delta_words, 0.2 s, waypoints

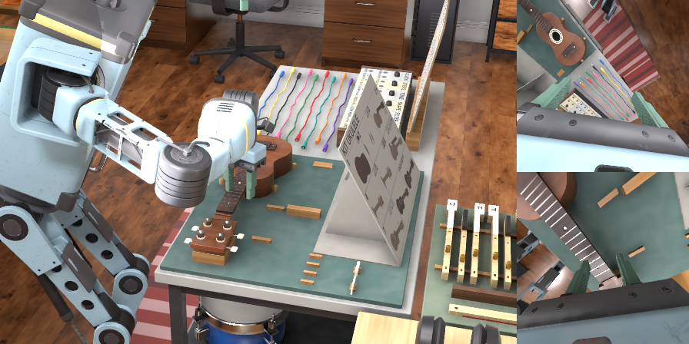R -31 972 1629, 0 100 0, 82 0 -57, 48. L -52 668 2068, 0 100 0, -39 0 92, 110. Base. Camera 1878, 1 49 87, 100 -1 0

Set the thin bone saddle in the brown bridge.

R right 19 down 1 near 53 cw 24 L near 1 B500500500
